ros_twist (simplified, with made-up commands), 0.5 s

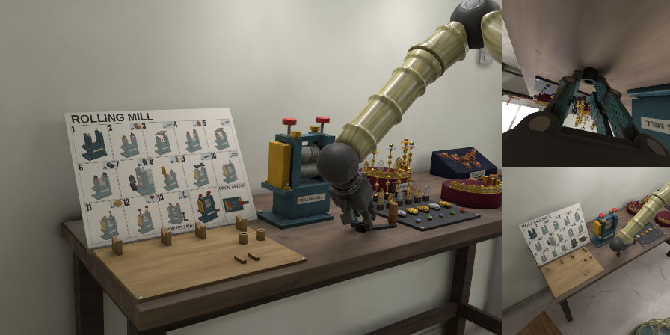R 573 -458 27, -14 -72 -68, 98 -21 2, 25. Base. Camera 369 740 400, 37 -90 -22, -92 -39 4

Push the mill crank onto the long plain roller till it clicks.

twist: {linear: {x: -0.022, y: -0.023, z: 0.063}, angular: {x: 0.53, y: -0.46, z: 0.00}}
gripper: {position: 0.000}
cmd_vel: {linear: {x: 0.000, y: 0.000}, angular: {z: 0.000}}
